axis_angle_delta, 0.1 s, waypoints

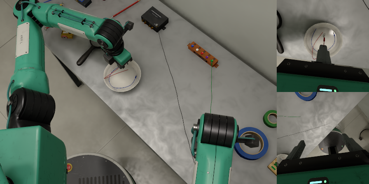R 573 78 226, 0 0 -100, 0 -100 0, 110. L 332 453 94, 1 0 -100, 64 -77 0, 0. Camera 455 -77 1062, -6 39 -92, 99 -8 -10

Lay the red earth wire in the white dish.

right position: 0.0 0.0 0.0; rotation: 0.59 -0.78 0.18 0.1
left position: 1.4 -2.5 -3.5; rotation: -0.02 -0.02 1.00 12.3
